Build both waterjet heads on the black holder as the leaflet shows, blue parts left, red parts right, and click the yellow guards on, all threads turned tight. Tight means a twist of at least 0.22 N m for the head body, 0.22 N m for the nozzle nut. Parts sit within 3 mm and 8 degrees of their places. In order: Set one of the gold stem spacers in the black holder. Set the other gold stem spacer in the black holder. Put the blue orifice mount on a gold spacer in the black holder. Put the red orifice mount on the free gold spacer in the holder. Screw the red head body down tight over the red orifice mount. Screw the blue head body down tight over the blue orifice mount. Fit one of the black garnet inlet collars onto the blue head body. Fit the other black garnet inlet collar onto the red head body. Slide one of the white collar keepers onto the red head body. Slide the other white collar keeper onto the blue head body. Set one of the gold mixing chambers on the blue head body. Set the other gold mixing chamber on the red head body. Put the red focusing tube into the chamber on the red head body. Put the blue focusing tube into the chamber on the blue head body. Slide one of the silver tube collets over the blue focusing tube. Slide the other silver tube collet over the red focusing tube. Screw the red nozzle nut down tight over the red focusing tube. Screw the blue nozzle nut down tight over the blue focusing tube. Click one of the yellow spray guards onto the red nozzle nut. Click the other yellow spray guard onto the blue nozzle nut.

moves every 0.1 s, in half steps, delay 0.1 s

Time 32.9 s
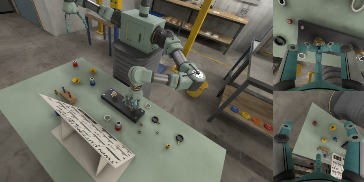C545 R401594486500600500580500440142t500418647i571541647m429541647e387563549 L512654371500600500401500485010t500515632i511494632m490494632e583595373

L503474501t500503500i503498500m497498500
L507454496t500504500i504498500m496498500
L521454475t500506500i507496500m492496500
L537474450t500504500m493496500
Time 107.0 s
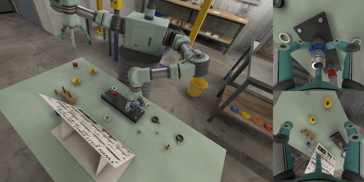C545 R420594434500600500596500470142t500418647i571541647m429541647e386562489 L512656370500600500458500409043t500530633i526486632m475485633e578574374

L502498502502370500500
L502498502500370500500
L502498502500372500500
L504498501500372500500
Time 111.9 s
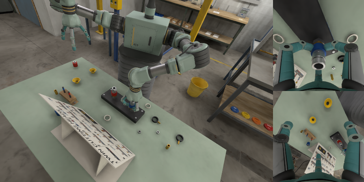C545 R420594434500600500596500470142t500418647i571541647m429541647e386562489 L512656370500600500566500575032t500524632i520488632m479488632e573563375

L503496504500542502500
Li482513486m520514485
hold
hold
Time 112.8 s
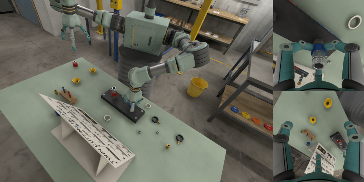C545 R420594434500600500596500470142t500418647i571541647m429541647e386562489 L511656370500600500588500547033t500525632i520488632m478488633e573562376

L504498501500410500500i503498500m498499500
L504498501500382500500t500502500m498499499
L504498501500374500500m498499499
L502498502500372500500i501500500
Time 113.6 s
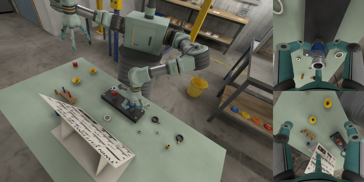C545 R420594434500600500596500470142t500418647i571541647m429541647e386562489 L512656371500600500482500598043t500529632i525486632m474485632e575566375

L502498502500372500500
L502498502500372500500i501500500
L502496502500370500500
L502498502500370500500
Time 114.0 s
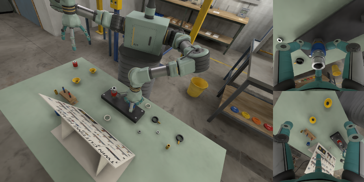C545 R420594434500600500596500470142t500418647i571541647m429541647e386562489 L512656371500600500416500555043t500529632i525486632m474485632e576568374

L502498502500370500500
L502498502500372500500
L502496502500372500500
L504498501500372500500
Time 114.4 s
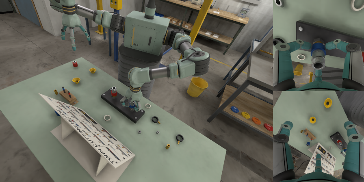C545 R420594434500600500596500470142t500418647i571541647m429541647e386562489 L512656370500600500401500487043t500529632i526486632m474485632e578572374

L502498502500372500500
L502498502500370500500
L502498502502370500500
L502498502500370500500
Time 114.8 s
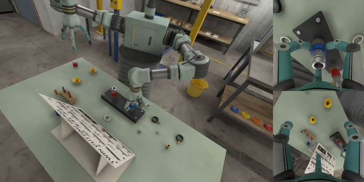C545 R420594434500600500596500470142t500418647i571541647m429541647e386562489 L512656371500600500449500414043t500529632i526486632m474485632e579576373

L502498502500372500500e504518499
L502498502500372500500
L502498502502372500500
L502496502502370500500
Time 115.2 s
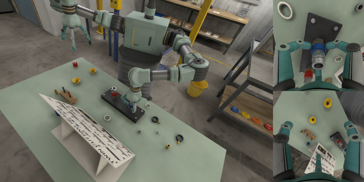C545 R420595434500600500596500470142t500418647i571541647m429541647e386562489 L512656370500600500527500404043t500529632i526486632m474485632e580579373

L502496502500370500500
L502498502500372500500
L502498502500372500500
L502498502500372500500
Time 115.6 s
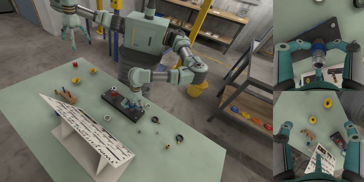C545 R420594434500600500596500470142t500418647i571541647m429541647e386562489 L512656371500600500589500453043t500529632i526486632m474485632e581585373

L502498502500378500500
L502498502500416500500
L502498502500458500500
hold
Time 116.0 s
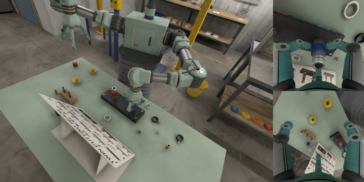C545 R420594434500600500596500470142t500418647i571541647m429541647e386562489 L511656371500600500597500524043t500529632i526486632m474485632e582590373

L502498502
hold
Lt500495500i496502500m503502500
L502498502500504500500m504502500
L502498502500506500500t500495500i496502500
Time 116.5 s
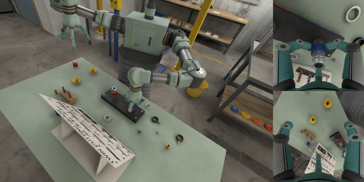C545 R420594434500600500596500470142t500418647i571541647m429541647e386562489 L511656371500600500596500529043t500529632i526486632m474485632e582590373

L502498502500506500500t500502500i496502500m504502500
L502498502500512500500i496502500m504502500
L502498502500548500500t500499499i496502498m503502498
L502498502500590500500t500491496i488507493m511506493
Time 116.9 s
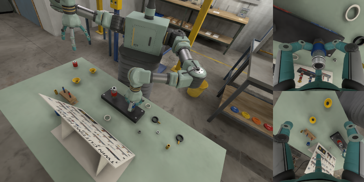C545 R420594434500600500596500470142t500418647i571541647m429541647e386562489 L511656371500600500597500525036t500527632i521488633m478488633e582590373

L504498501500618502500t500485492i481511486m519510486
L504496501500628502500t500489495i484510489m516508490
L504496501500630502500i485510490
L502496502498630500500t500488494i483511488m517509489
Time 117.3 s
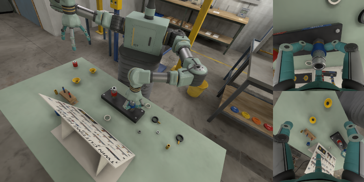C545 R420595434500600500596500470142t500418647i571541647m429541647e386562489 L511656371500600500596500472032t500524631i520487632m479489631e582586373

L502496502498628500500t500487493i482512486m519510487
L502496502498628502500t500486492i481513485m520510485
L502496502500630502500
L502496502500630500500
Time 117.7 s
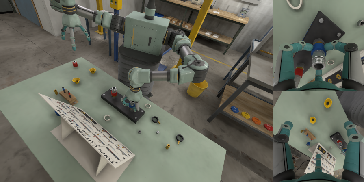C545 R420594434500600500596500470142t500418647i571541647m429541647e386562489 L512656371500600500546500411032t500524631i520487632m479489632e580581373

L502496502500630500500
L502496502500628500500
L500496502500628502500
L500496502500630502500e488474502
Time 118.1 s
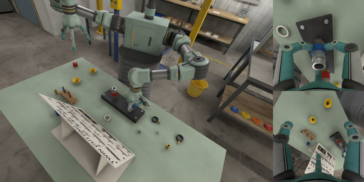C545 R420594434500600500596500470142t500418647i571541647m429541647e386562489 L512656370500600500458500409032t500524631i520487632m479489632e579576373

L500496502500630502500
L500496502500630500500
L501496504498630500500
L503496504500630500500
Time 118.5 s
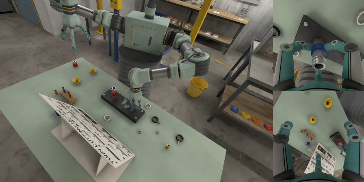C545 R420594433500600500596500471142t500418647i571541647m429541647e386562489 L512656370500600500409500458032t500524631i520487632m479489632e578572374

L503496504500630500500
L503496504500628500500
L503496504500628500500
L503496504500630500500
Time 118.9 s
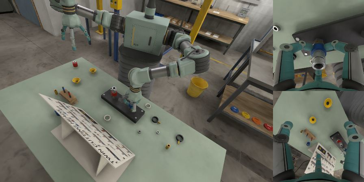C545 R420595433500600500596500470142t500418647i571541647m429541647e386562489 L512656370500600500411500546032t500524631i520487632m479489632e576568374

L503496504500630500500
L503496504500630500500
L503496504500628500500
L503496504498628500500
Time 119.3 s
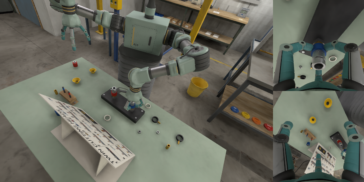C545 R420594434500600500596500470142t500418647i571541647m429541647e386562489 L512656370500600500473500596032t500524631i520487632m479489632e575566375

L503496504498630502500
L503496504500630502500
L503496504500630500500
L503496504498622500500
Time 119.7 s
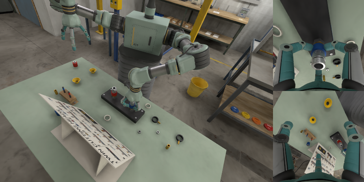C545 R420594434500600500596500470142t500418647i571541647m429541647e386562489 L512656370500600500551500586032t500524631i520487632m479488632e574564375

L503496504498584500500
L503496504500542500500
hold
hold
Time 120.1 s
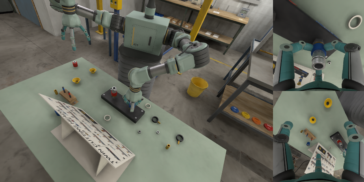C545 R420594434500600500596500470142t500418647i571541647m429541647e386562489 L512656370500600500589500545032t500524631i520487632m479489632e573563376

hold
L502496502498496502500t500489494i485510489m516508490
L502496502500494502500t500496498i494504497m506503497
L502496502500492502500t500501500i501500500m499500500
L503496504500486500500t500502500i502499500m498499500
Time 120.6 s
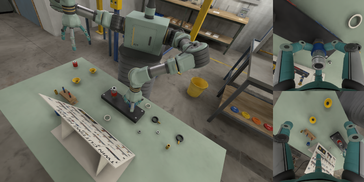C545 R420594434500600500596500470142t500418647i571541647m429541647e386562489 L512656370500600500589500545032t500524631i520487632m479489632e573563375

L502496502500450500500t500504500i502498500m497498500
L502498502500410500500t500504500i502498500m497499500
L504498501500380500500m498499500
L504498501500372500500i503499500
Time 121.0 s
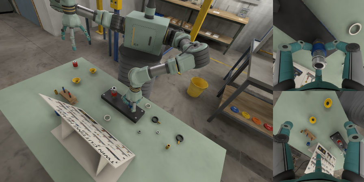C545 R420594434500600500596500470142t500418647i571541647m429541647e386562489 L511656371500600500579500561038t500527632i522486632m477487632e574563375

L502498502500370500500
L502498502500370500500t500500501i502500500e500510498
L502498502500370500500m499499500
L502498502500370500500
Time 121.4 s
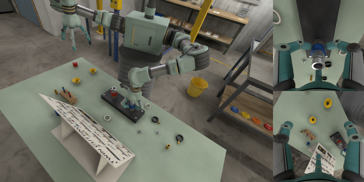C545 R420594434500600500596500470142t500418647i571541647m429541647e386562489 L511656371500600500502500600042t500530632i525485633m475486632e575565375

L502498502502370500500
L504498501502370500500
L504498501500372500500
L502498502500372500500
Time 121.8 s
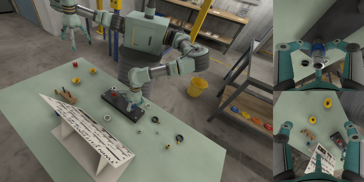C545 R420594434500600500596500470142t500418647i571541647m429541647e386562489 L511656371500600500429500570043t500529633i525485633m474485632e576568374

L500498502500370500500
L502498502500370500500
L502496502500370500500
L504498501500370500500
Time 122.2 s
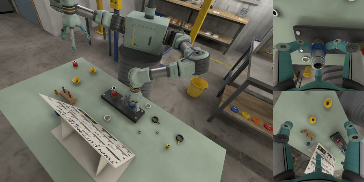C545 R420594434500600500596500470142t500418647i571541647m429541647e386562489 L511656371500600500400500497043t500529633i525485633m474485632e577571374

L502498502502370500500
L502498502502370500500
L502498502500372500500
L502498502500372500500
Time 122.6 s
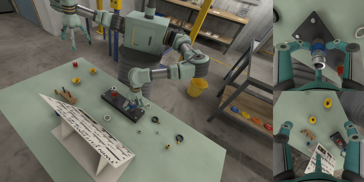C545 R420594434500600500596500470142t500418647i571541647m429541647e386562489 L512656371500600500434500425043t500529633i525485633m474485632e579575374

L502498502500370500500e504516499
L502498502502370500500
L502496502500370500500
L502496502500370500500
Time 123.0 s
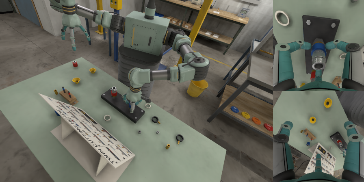C545 R420595434500600500596500470142t500418647i571541647m429541647e386562489 L512657371500600500509500400043t500529633i525485633m474485632e580578373

L502498502500370500500
L502498502502370500500
L502498500502372500500
L502498502502372500500
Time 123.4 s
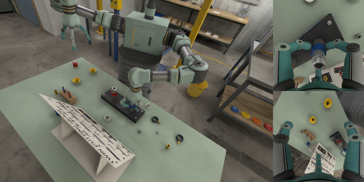C545 R420594434500600500596500470142t500418647i571541647m429541647e386562489 L512656371500600500572500430043t500529633i525485633m474485632e581583373

L502498502500370500500
L502498502500378500500
L502498502500416500500
L502498502500458500500
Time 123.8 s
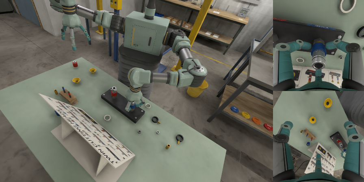C545 R420594434500600500596500470142t500418647i571541647m429541647e386562489 L511656371500600500599500513043t500529633i525485633m474485632e582589373

hold
hold
hold
L502498502500504500500t500495500i497503500m503502500
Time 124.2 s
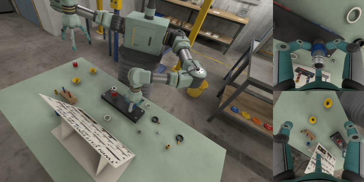C545 R420594434500600500596500470142t500418647i571541647m429541647e386562489 L511656371500600500595500531043t500529633i525485633m474485632e582590373

L502498502500506500500t500494500i496503500m504502500
L502496502500506500500i496503500
L502496502500514500500t500497500i496502500m504502500
L502498502500550500500t500502500i496502500m500499500
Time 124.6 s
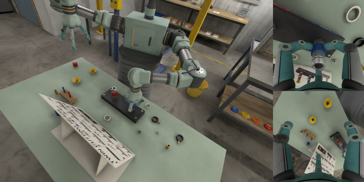C545 R420594434500600500596500470142t500418647i571541647m429541647e386562489 L512656371500600500596500528035t500525633i522488633m477487633e582590373

L502498502500590500500t500499498i496502498m504502498
L502498502500618500500t500492495i489507493m512507493
L502498500498628502500t500488493i486509489m516509490
L502496500498630502500i487509490
